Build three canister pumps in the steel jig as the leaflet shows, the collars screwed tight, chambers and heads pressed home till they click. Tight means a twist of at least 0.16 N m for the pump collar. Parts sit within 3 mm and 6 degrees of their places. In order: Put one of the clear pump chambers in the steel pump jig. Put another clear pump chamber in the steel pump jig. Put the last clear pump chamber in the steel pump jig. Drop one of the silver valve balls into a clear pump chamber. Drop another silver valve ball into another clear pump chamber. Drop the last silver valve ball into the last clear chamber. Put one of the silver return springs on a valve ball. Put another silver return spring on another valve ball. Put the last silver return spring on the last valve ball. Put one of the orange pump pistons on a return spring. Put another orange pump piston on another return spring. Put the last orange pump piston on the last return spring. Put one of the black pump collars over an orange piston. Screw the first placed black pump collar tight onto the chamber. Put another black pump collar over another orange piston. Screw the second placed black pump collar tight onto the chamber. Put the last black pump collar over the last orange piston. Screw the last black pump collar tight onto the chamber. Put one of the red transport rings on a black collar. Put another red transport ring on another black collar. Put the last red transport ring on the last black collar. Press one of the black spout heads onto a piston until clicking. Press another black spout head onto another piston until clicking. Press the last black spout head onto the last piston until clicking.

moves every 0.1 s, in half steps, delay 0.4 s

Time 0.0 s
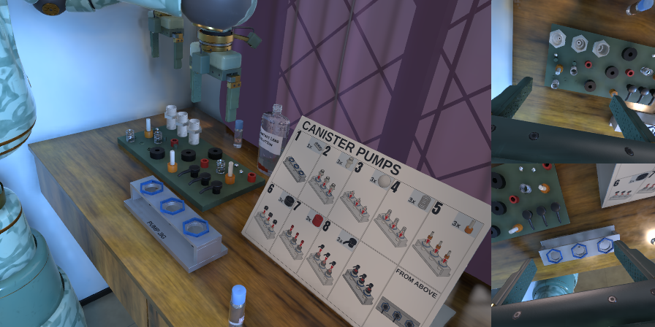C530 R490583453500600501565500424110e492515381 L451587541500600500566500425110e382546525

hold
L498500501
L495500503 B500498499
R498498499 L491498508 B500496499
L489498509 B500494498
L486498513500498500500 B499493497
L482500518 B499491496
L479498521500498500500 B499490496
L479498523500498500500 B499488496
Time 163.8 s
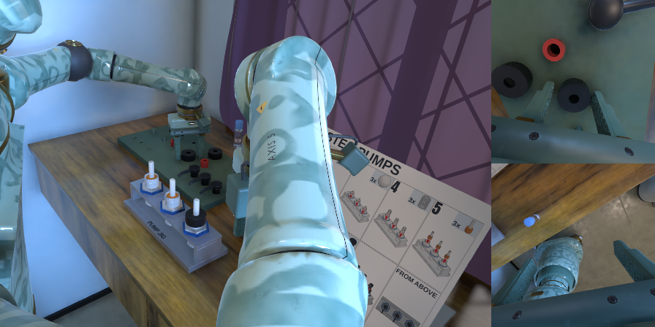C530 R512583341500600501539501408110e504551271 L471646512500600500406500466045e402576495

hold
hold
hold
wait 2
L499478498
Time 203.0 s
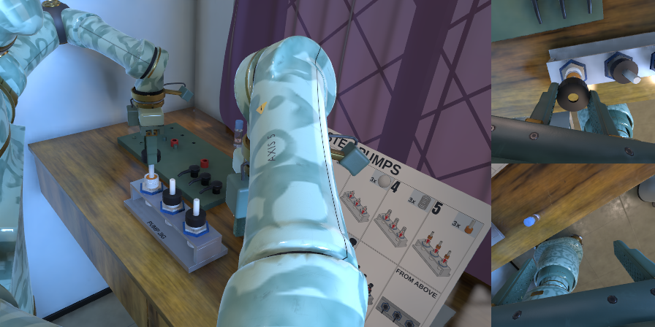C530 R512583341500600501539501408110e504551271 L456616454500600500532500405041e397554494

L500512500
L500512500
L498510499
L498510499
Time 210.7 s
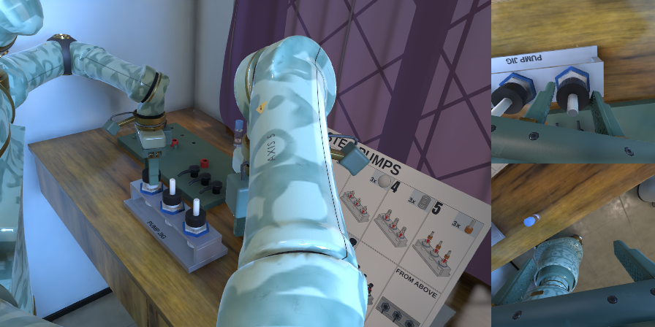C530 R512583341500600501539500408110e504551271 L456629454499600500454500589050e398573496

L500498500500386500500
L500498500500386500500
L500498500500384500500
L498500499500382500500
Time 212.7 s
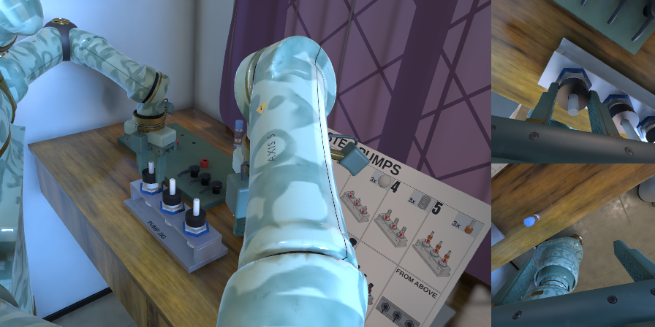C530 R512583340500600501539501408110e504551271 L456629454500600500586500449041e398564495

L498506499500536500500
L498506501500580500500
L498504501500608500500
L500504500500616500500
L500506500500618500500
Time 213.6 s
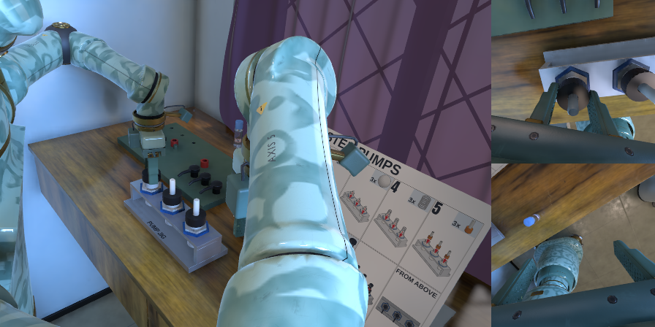C530 R512583340500600501539501408110e504551271 L456629454500600500526500403041e398567496

L498504499500616500500
L498504499500618500500
L498506499500616500500
L498506499500616500500
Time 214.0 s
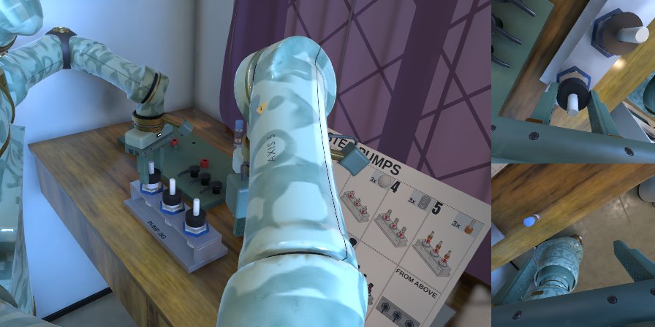C530 R512583340500600501539501408110e504551271 L456629454500600500438500421041e398570496

L498504499500616500500
L498504499498618499500
L498506499498618499500
L498506499500618500500
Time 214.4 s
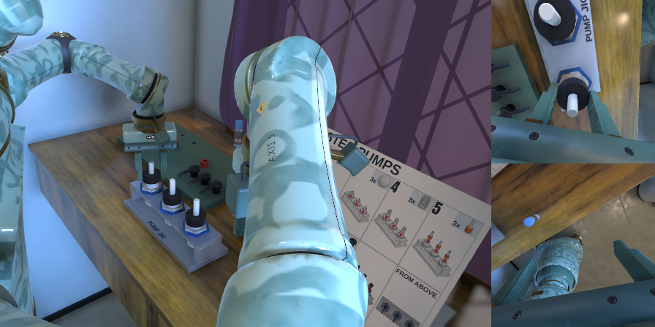C530 R512583340500600501539501408110e504551271 L456629454500600500402500482041e397572496

L498506499500616500500
L498504499500616500500
L498504499500616500500
L498504499500616500500
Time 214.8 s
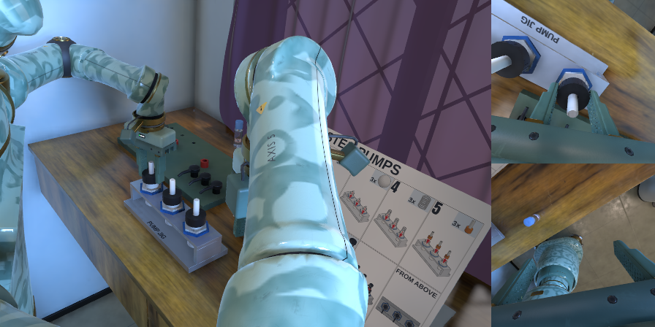C530 R512583340500600501539501408110e504551271 L456629454500600500420500560041e397575496

L498506499500614500500
L498504499500580500500
L498504499500536500500
hold
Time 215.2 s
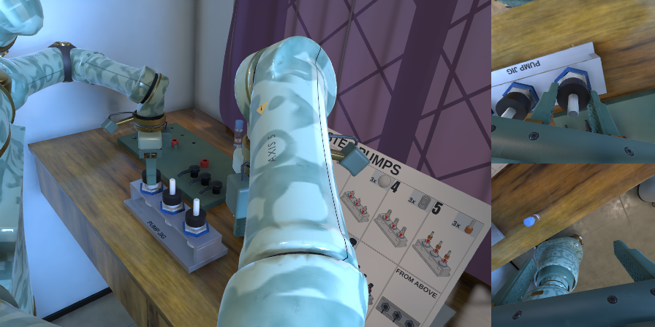C530 R512583340500600501539501408110e504551271 L456629454500600500489500599041e397577495

hold
L498504499500500500510
L498504499500500500509
hold
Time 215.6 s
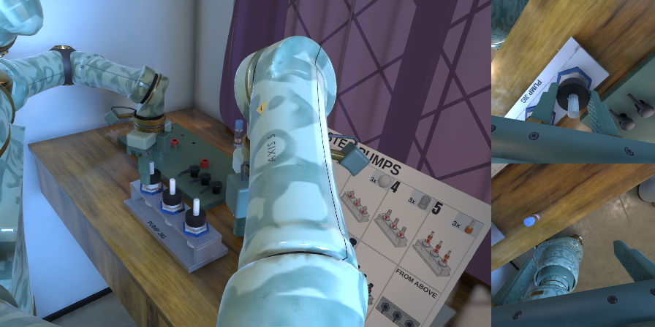C530 R512583340500600501539501408110e504551271 L456629454500600500535500594041e397579495

hold
L500500500500498500500
L500500500500464500500
L500500500500418500500
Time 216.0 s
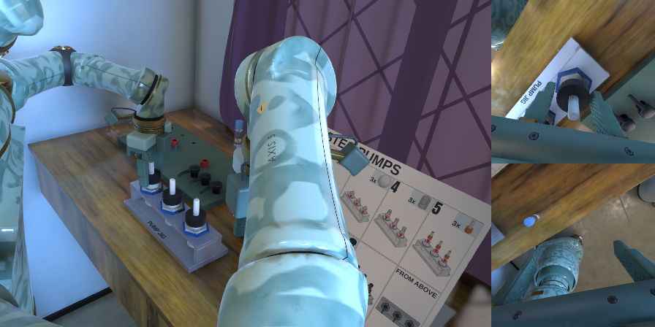C530 R512583341500600501539501408110e504551271 L456630454500600500535500594050e397580495

L500498500500392500500
L498498499500384500500
L498498499500384500500
L498500499500384500500
L500500500499384502500
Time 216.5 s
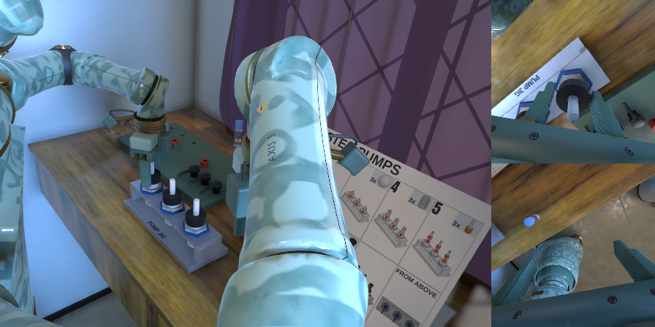C530 R512583341500600501539500408110e504551271 L456630454500600500508500600050e397579495

L500498500500384500500
L500498500502384501500
L498500499502384501500
L500500500500384500500
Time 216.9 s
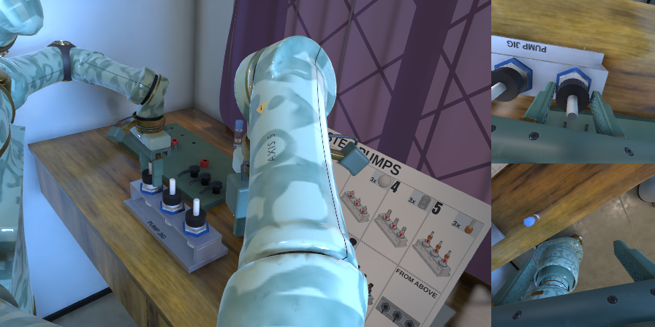C530 R512583341500600501539500408110e504551271 L456630454500600500432500573050e397577495

L500498500500384500500
L498498499500384500500
L499500498500386500500
L498500499500386500500
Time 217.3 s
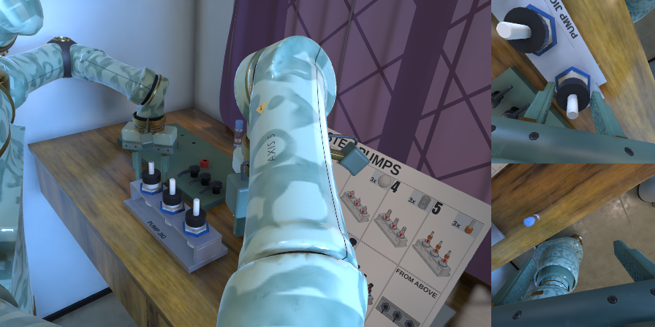C530 R512583341500600501539500408110e504551271 L456630454500600500400500498050e397574496

L500498500502384501500
L500498500502384501500
L498500499502384501500
L498500499500382500500
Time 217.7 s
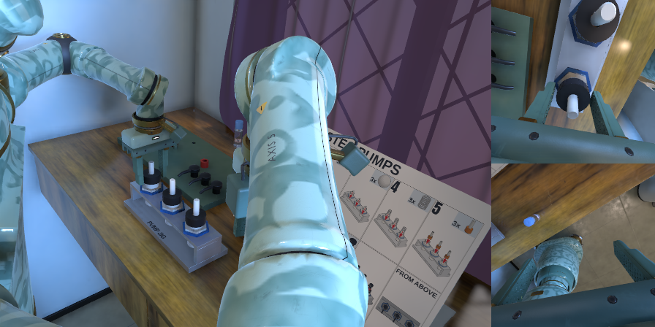C530 R512583341500600501539501408110e504551271 L456630454500600500442500418050e397572496

L498498499500382500500
L498498499500384500500
L501498498500388500485
L500500500500422500500
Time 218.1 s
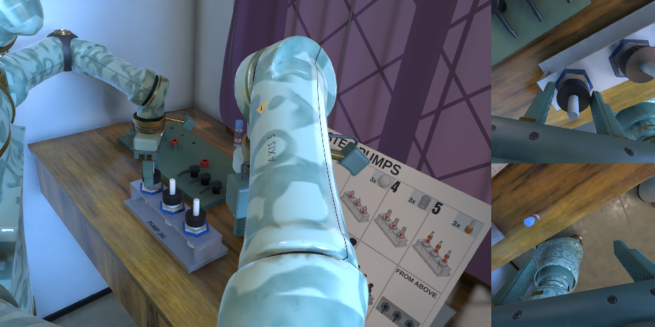C530 R512583341500600501539501408110e504551271 L456630454499600501511501401050e398570496

L498500499500464500500
hold
L498502499500500500493
L498504499500500500504
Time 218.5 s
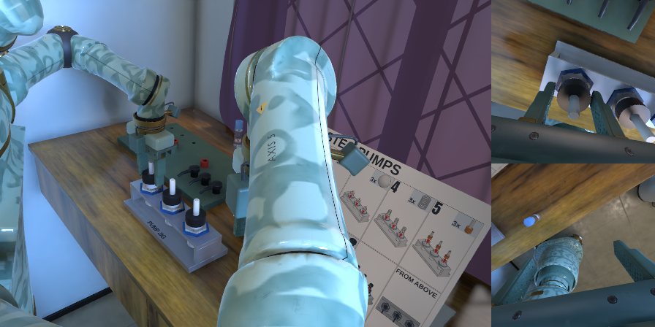C530 R512583341500600501539500408110e504551271 L456630454499600500581501441041e399568496

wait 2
L498506499499504502500
L498506501500538500500
L498506501500582500500
L499504502500610500500
